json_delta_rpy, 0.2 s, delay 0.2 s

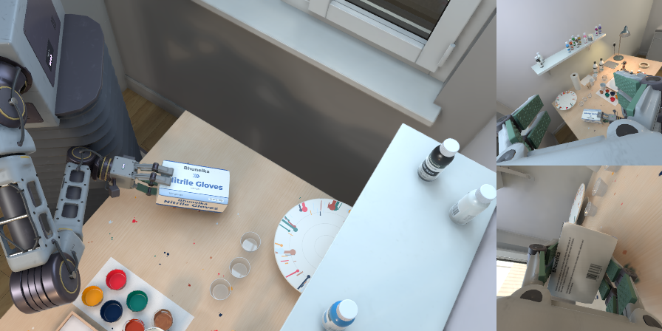R 339 -243 97, 95 -22 -24, -24 3 -97, 73. L 345 22 803, 24 -87 -44, -96 -29 4, 112. Camera 453 -804 1264, 9 45 -89, 99 -11 5

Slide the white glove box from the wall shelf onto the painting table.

{"right": {"position": {"x": -1.4, "y": -0.3, "z": -10.1}, "grip": 0.62}}
